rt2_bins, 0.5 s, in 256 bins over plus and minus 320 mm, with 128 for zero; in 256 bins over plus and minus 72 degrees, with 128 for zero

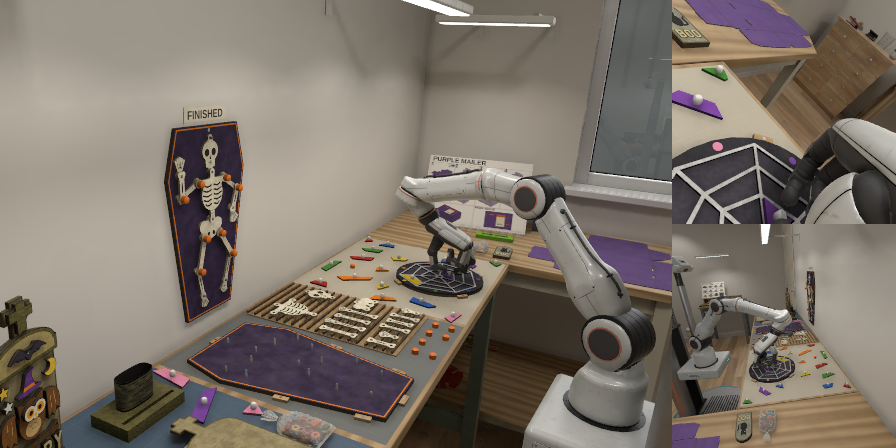R 565 -290 20, 0 -1 -100, -90 -44 1, 6, tips 24 47 153, 25 86 156, 9 63 94, -14 60 82, -31 57 75. Base. Camera -26 1282 641, 52 -81 -28, -83 -56 5

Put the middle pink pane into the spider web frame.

0 121 147 142 128 128 114 240 128 128 128 128 128 128 128 128 131 128 127 131 128 128 130 128 128 128
